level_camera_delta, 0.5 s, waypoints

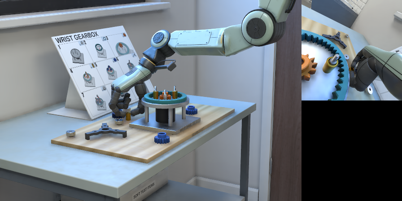R -82 429 1533, -6 100 -2, -94 -6 -34, 6, tips 23 37 129, 24 71 131, 8 53 90, -13 48 80. Camera 451, 0 24 97, 100 2 0

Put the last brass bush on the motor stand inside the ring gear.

R500501500500500500494t500504498i501494497m500500496r500500496
